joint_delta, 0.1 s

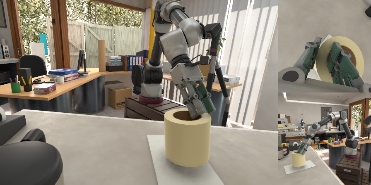R joints -59 25 93 30 26 137, 633 521 1066, 14 65 -75, 98 -20 1, 27. Camera 1059 747 1229, -61 -74 -26, -78 63 4

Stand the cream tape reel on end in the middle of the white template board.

R495496508477491516473
